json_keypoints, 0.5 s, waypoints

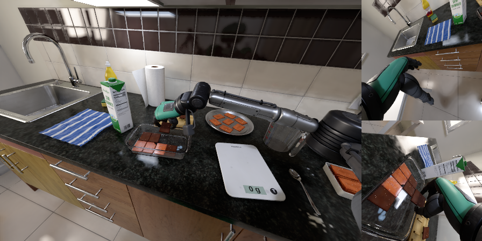R 572 -118 985, 43 -12 -89, 41 91 7, 24, tips 15 20 125, 15 73 125, 7 44 66, -10 42 59, -22 41 54. L 351 426 1137, 0 0 -100, -100 0 0, 96, tips 15 12 123, 21 -106 124, 4 -106 125, -13 -107 122, -28 -104 102. Base. Head -19 25. Camera 154 -29 1294, 78 -29 -55, -32 -95 5
{"right": {"points": [519.8, -103.1, 1092.3, 562.8, -137.9, 983.6, 580.7, -98.0, 986.8], "thumb": [14.6, 19.8, 124.5], "index": [14.5, 73.1, 125.4], "middle": [6.7, 44.4, 66.5], "ring": [-9.9, 41.8, 59.1], "little": [-21.6, 40.8, 54.2]}, "left": {"points": [350.6, 426.3, 1257.2, 292.5, 426.3, 1137.3, 408.5, 426.2, 1137.2], "thumb": [15.0, 12.0, 123.1], "index": [21.1, -105.7, 124.2], "middle": [4.0, -106.2, 125.3], "ring": [-12.6, -106.9, 121.5], "little": [-28.2, -104.4, 102.2]}, "base": [0.0, 0.0, 0.000], "head": [-0.324, 0.441]}

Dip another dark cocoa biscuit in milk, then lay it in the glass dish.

{"right": {"points": [513.1, -102.6, 1073.7, 564.2, -131.4, 968.0, 576.2, -105.2, 970.6], "thumb": [15.7, 26.8, 123.7], "index": [15.9, 66.3, 124.4], "middle": [6.7, 44.5, 66.5], "ring": [-10.0, 42.0, 58.9], "little": [-21.5, 40.7, 54.2]}}
